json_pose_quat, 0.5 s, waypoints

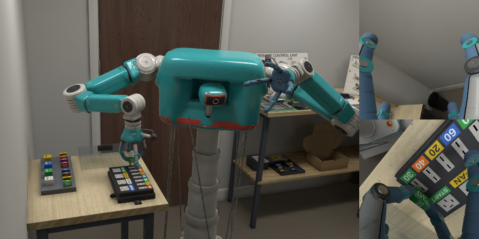R 331 -261 74, 0 0 -100, 44 -90 0, 22, tips 0 -17 121, 77 0 121, 0 18 121, -76 0 121. L 461 188 419, 82 -57 -11, -57 -82 -5, 126, tips 0 73 123, 73 0 123, 0 -73 123, -73 0 123. Base. Camera 1643 70 705, -94 -11 -33, -14 99 5
{"right": {"position": [0.331, -0.261, 0.074], "rotation": [0.001, 0.974, 0.228, -0.002], "gripper": 0.022, "thumb": [0.000, -0.017, 0.121], "index": [0.077, 0.000, 0.121], "middle": [0.000, 0.018, 0.121], "ring": [-0.076, 0.000, 0.121]}, "left": {"position": [0.461, 0.188, 0.419], "rotation": [0.182, 0.704, -0.241, 0.643], "gripper": 0.126, "thumb": [0.000, 0.073, 0.123], "index": [0.073, 0.000, 0.123], "middle": [0.000, -0.073, 0.123], "ring": [-0.073, 0.000, 0.123]}, "base": [0.000, 0.000, 0.000]}

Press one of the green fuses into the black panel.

{"right": {"position": [0.331, -0.262, 0.060], "gripper": 0.007, "thumb": [0.000, 0.012, 0.098], "index": [0.076, 0.000, 0.121], "middle": [0.000, -0.022, 0.087], "ring": [-0.075, 0.000, 0.121]}, "left": {"position": [0.461, 0.188, 0.420], "rotation": [0.181, 0.704, -0.241, 0.643]}}
